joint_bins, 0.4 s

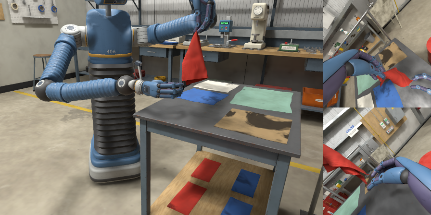R joints 67 15 -62 83 -150 13 -64, 882 234 910, 4 100 0, 100 -4 0, 24, tips 14 22 144, 23 61 142, 6 61 142, -11 62 137. L joints 114 37 -81 78 63 -108 80, 887 300 1133, -4 -5 -100, -67 -74 6, 0, tips 15 -33 144, 23 -48 142, 6 -47 143, -11 -42 138. Torso joints 236. Camera 1753 -79 1141, -91 25 -34, 26 97 2

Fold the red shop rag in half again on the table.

105 112 160 132 133 152 128 39 128 130 128 127 127 128 128 127 127 128 126 128 128 128 128 128 128 128 128 0 128 128 128 128 128 128 128 128 128 128 128 128 128
